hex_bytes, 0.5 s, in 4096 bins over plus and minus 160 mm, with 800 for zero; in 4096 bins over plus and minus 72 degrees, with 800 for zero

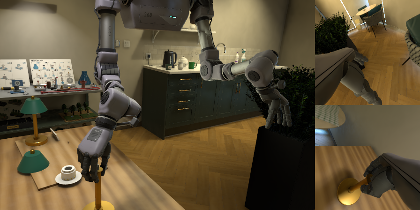R -152 399 626, -1 100 1, -38 1 -92, 21, tips 15 29 125, 22 65 125, 5 65 125, -11 40 66, -27 38 59. L 463 287 843, 5 98 -18, -86 -5 -51, 96, tips 15 12 123, 26 -105 124, 5 -106 125, -16 -106 122, -40 -102 103. Base. Camera 1303, 1 27 96, 100 -5 0

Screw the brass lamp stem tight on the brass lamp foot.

8027E17F77F37F7285C67800800800800800800800800800800800800800800800800800800800800800000800800800800800800800800800800800800800800800800800800
